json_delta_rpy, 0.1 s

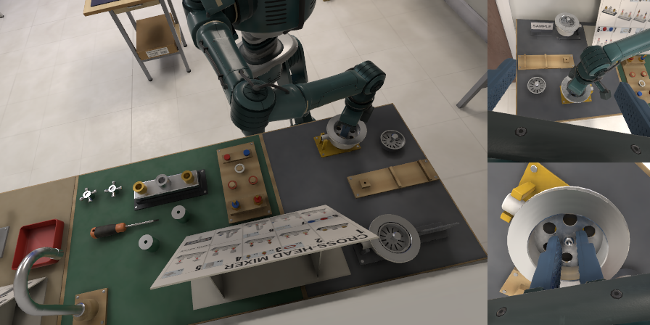R 411 -9 71, 1 -2 -100, -43 90 -2, 18. L 342 147 434, 64 -51 -58, -62 -78 1, 110. Base. Camera 663 -465 763, -44 18 -88, 55 83 -11

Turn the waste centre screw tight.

{"right": {"rotation": {"roll": 0.0, "pitch": 0.0, "yaw": -0.3}, "grip": 0.08}}
